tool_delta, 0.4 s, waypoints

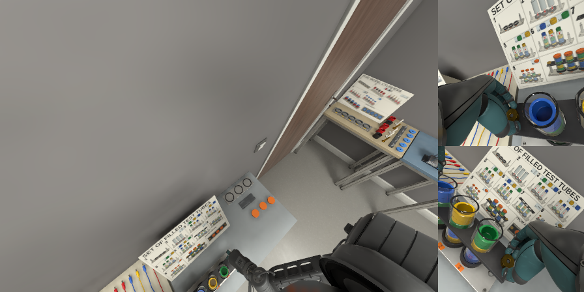R 78 950 -67, 0 100 0, -78 0 63, 25, tips 15 27 124, 23 66 126, 6 67 125, -10 40 66. L -131 950 -233, 0 100 0, 93 0 -36, 24, tips 15 -28 124, 24 -67 125, 6 -67 126, -10 -40 66. Base. Camera 1058, 0 83 56, 100 0 0

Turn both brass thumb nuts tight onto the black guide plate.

R502501500500500499498t500499500i500498499m500493501r500500500 L498500500500500500484t500494498i500503500m500506498r500500499 B500500500
